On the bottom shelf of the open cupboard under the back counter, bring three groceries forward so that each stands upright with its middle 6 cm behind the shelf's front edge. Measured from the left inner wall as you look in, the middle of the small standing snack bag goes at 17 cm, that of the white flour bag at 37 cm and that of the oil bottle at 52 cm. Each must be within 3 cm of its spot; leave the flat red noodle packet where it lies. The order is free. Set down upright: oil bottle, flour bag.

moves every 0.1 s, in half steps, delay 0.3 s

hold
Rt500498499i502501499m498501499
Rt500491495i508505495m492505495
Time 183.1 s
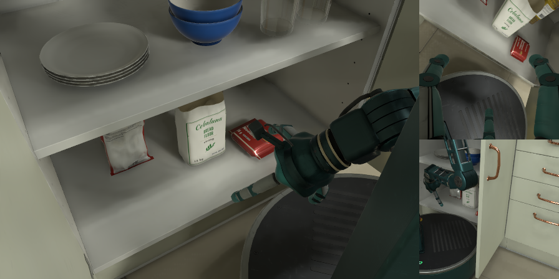C544 R527626355478583551585491552148t500416653i573542653m427542653e618566352

Rt500483489i515509490m485509490
Rt500480486i518511487m482511487
Rt500484488i515508489m485508489
hold
Rt500498497
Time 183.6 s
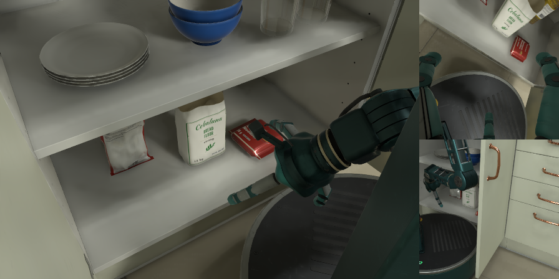C544 R527626355478583551585491552148t500403645i583548646m417548646e618566352

hold
Rt500504503i500500499m500500499
R498498503504498501500t500509508i494497503m506497503
R491494509513492499500t500512510i489494508m511494508
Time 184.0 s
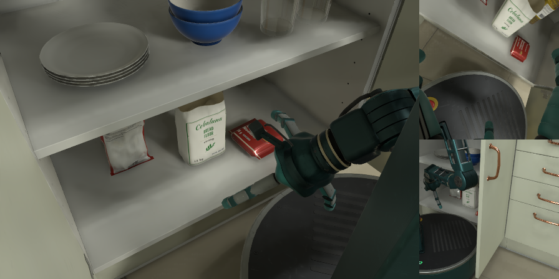C544 R527626355478583551585491552148t500392635i594555638m406555638e618566352

R485492514520486499500t500511508i489494508m511494508
R480488518526484498500t500511507i491495507m509495507
R478486521528482498500t500508505
R478486521530480499500t500501501i496497503m504497503
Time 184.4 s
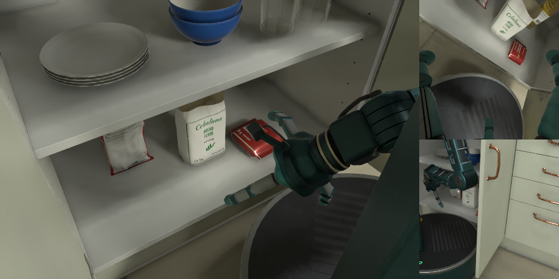C544 R526625356476579556583488554148t500402644i587550642m413550642e617566353

R478484521532480500500t500500501
R476482520532482500500t500502500i492495504m508495504
R477484518531482497500t500499499i501500500m499500500
R479484517531480497500i502501499m498501499
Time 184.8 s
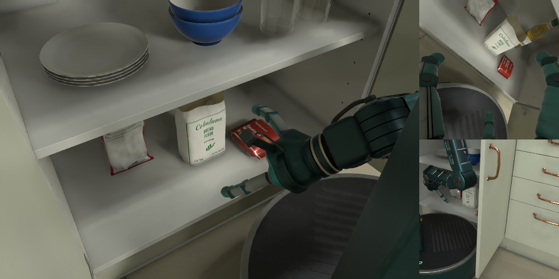C544 R521622361468566567575474561148t500409649i580546648m420546648e615567352

R477482516531480497500t500495497i506503496m494503496
R478482514533482499500t500499500i501501499m499501499
R478482514531484497500t500496498i504502497m496502497
R479482512529484496500t500501500i501500500m499500500
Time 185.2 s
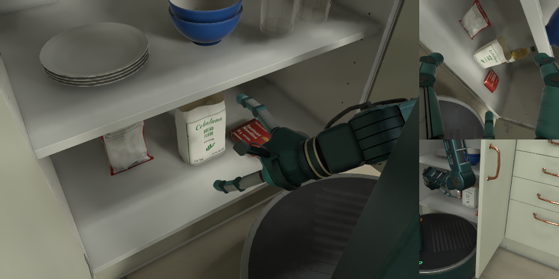C544 R516617365458550576565459563148t500408648i579545649m421545649e613567352

R481484509527484497500t500496497i504502497m496502497
R485486507523486499500
R491492506514492500500t500497498
R496496502
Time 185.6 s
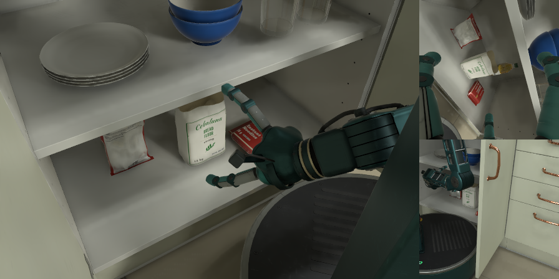C544 R511613368449533579556443560148t500406647i582547647m418547647e612568351

hold
R500500500500500500500
hold
R500504500
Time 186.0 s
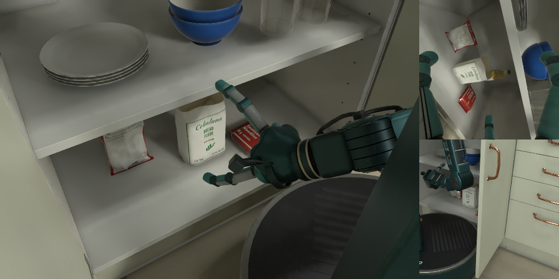C544 R509611369445526579553438557148t500403645i584549644m416549644e612568350

R500514500e500514500
R500528500e502530501
R500542500e500542500
R500550500e497544500
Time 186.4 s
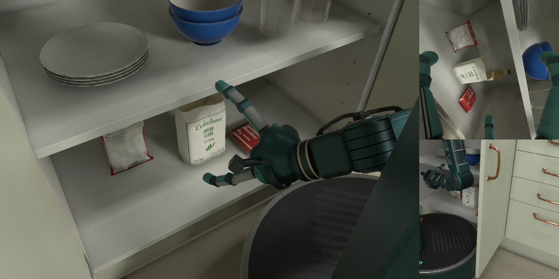C544 R509612369445526579553438557148t500403645i584549644m416549644e612568350

R500550500e497542500
R501544498e500540500
R501540498e500540500
R500540500e500540500
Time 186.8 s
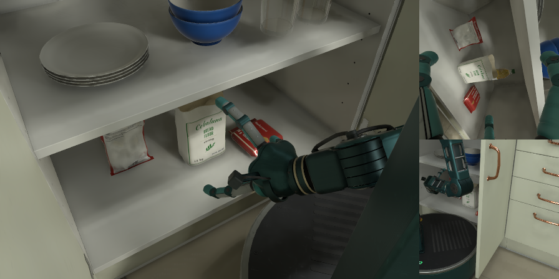C544 R509622369445526579553438557148t500403645i584549644m416549644e611576350

R500540500e500540500
R500538500e500540500
R500538500e500540500
R500540500e500540500
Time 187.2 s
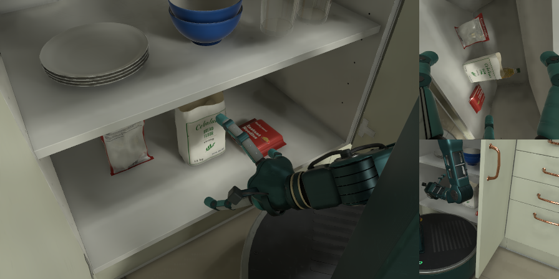C544 R509631369445526579553438557148t500403645i584549644m416549644e611585350

R500540500e500540500
R500536500e500540500
R500526500e504538501
R500512500e503522500
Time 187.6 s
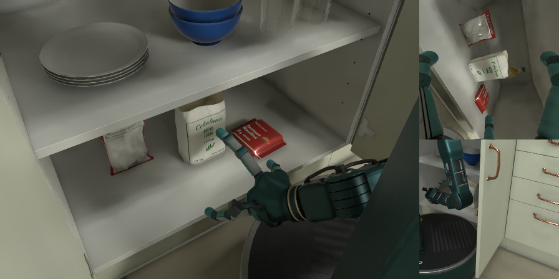C544 R509639369445526579553438557148t500403645i584549644m416549644e611594350

hold
hold
hold
hold
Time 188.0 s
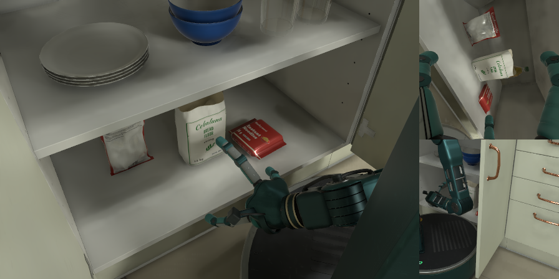C544 R509644369445526579553438557148t500403645i584549644m416549644e612601350

hold
R500500500e502506501
Re502512501
Re504516501
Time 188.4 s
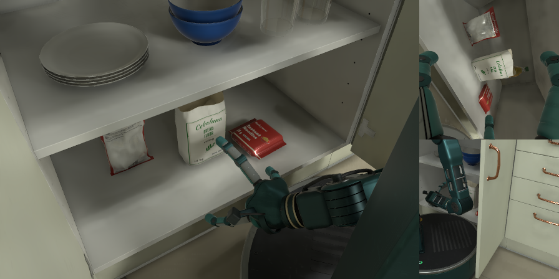C544 R509644369445526579553438557148t500403645i584549644m416549644e612601350

Re504520501
R500498500e506526502
Re506532502
Re504534501
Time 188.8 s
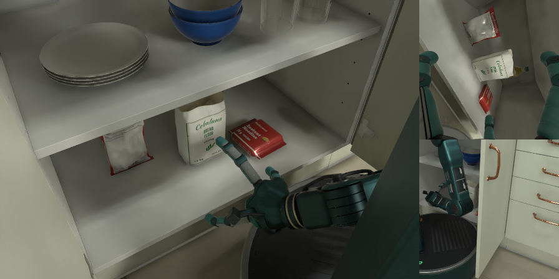C544 R509644369445526579553438557148t500403645i584549644m416549644e612603351

Re503536502
Re502538501
Re502540501
Re500540500
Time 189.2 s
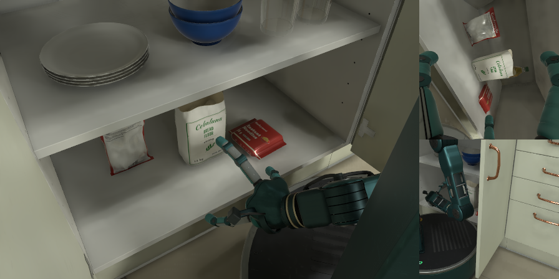C544 R509643369445526579553438558148t500403645i584549644m416549644e613609351

Re500540500
Re497542500
Re496544499
Re494544498
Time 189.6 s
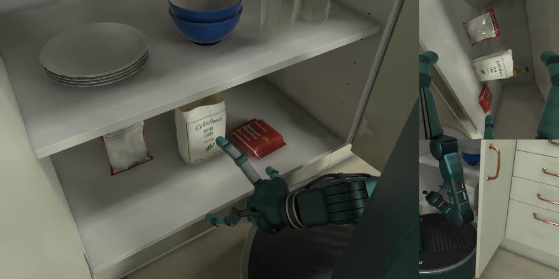C544 R509643369445526579553438558148t500403645i584549644m416549644e614617351

Re494540498
R500500500e494532498
R500502500e496524499
Re496518499
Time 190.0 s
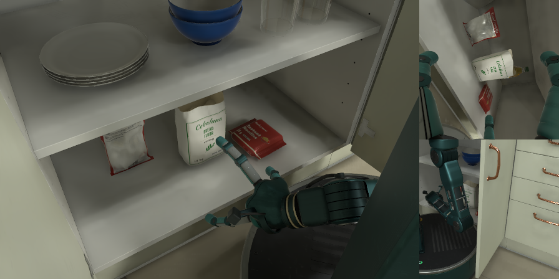C544 R509643369445526579553438558148t500403645i584549644m416549644e613627351

hold
hold
hold
hold
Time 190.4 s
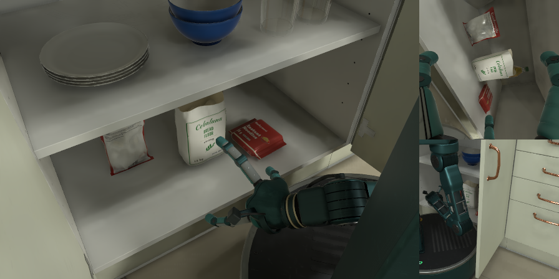C544 R509643369445526579553438557148t500403645i584549644m416549644e612632351

R481508496499494504500
R459514489499488512500
R443516484500484514500
R438518481499482516500
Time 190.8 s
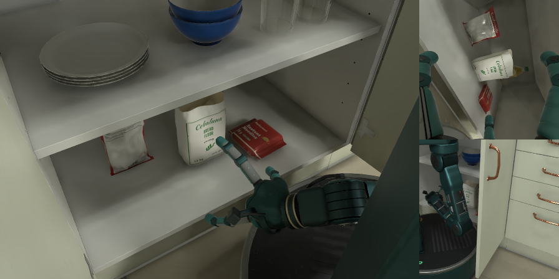C544 R509644369445526579553438558148t500403645i584549644m416549644e612632351

R444516483499484516500
R454514485500486514500
R472508490499492509500
hold
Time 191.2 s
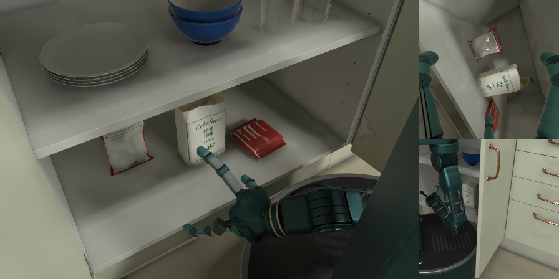C544 R496647365434520572553444564148t500403644i584549644m416549644e609634348

hold
hold
R490500508495504504500
R480500515487510508500
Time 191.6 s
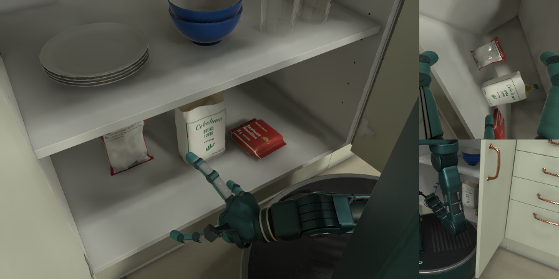C544 R491648363429517569553448567148t500403644i584549644m416549644e606635346

R471498521481514513500
R466498525477518516500
R460498528475520514500
R459498530474520516500t500499499i501500499m499500499
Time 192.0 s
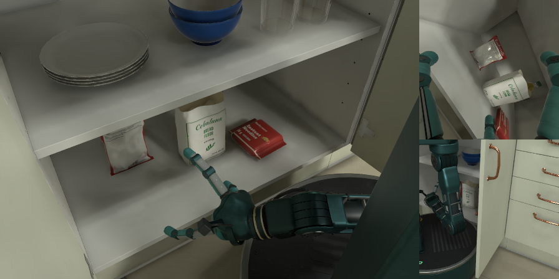C544 R488648366432518571558454567148t500403644i584549644m416549644e604635345

R458498532473520518500
R460498533473520518500
R459498535473520518500
R459498535473520518500
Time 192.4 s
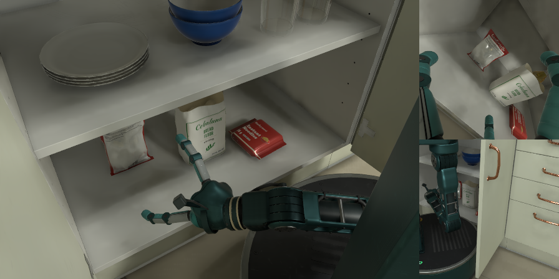C544 R480648372440525576572475564148t500403644i584549644m416549644e594637343

R459496537473520518500
R459496537473518518500
R461496538473518518500
R461496538471518517500t500499500i501500500m499500500
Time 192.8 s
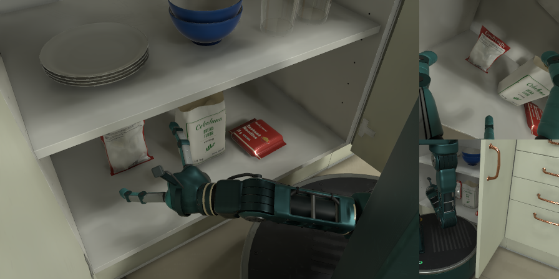C544 R471648380449533579583497555148t500402644i585549644m415549643e582638342

R460494540471518517500
R461494541473518518500
R462496540473516518500
R465496536474514516500
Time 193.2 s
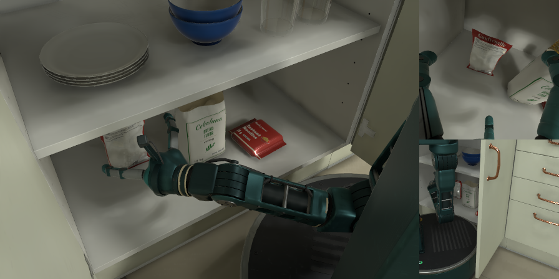C544 R463647388455544578589519541148t500401644i585549643m415549643e571638343

R471496534478514514500
R477496526485512511500
R488498514491506506500
R495498504
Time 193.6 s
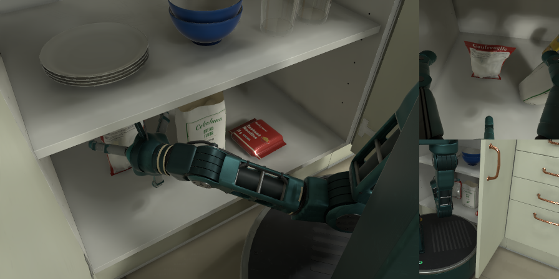C544 R455647396458553573590537525148t500401644i586549643m414549643e560635346

hold
hold
R491514516
R481526533
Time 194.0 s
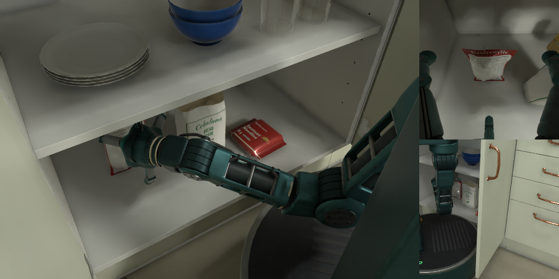C544 R452646399459556572589541519148t500401644i586549643m414549643e555634348

R475536546
R473538549
R474538548
R477532543
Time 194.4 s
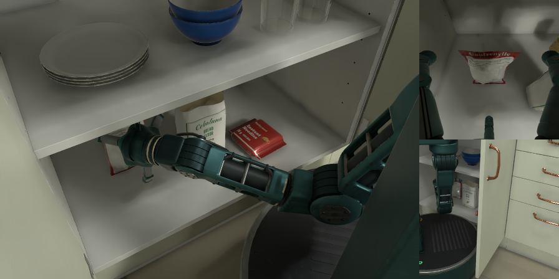C544 R450650404459556572589541519148t500401644i586549643m414549643e554633349

R484524530
R489516519
R494508508
R498502503
